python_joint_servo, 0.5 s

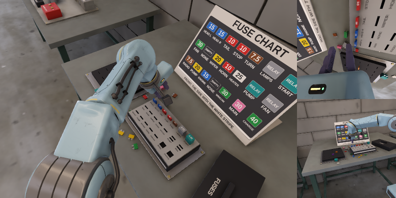R joints -53 31 -12 70 -36 77 -72, 530 391 92, 40 -7 -91, -91 -16 -39, 29. Torso joints 312. Base. Camera 253 67 585, 37 51 -78, 82 -57 2
arm.servo_j([-0.919, 0.534, -0.202, 1.226, -0.637, 1.352, -1.260])
arm.gripper.move(0.029)
torso.move(0.312)
base.move(0.000, 0.000, 0.000)

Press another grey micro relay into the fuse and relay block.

arm.servo_j([-0.791, 0.655, -0.156, 1.014, -0.264, 1.413, -0.860])
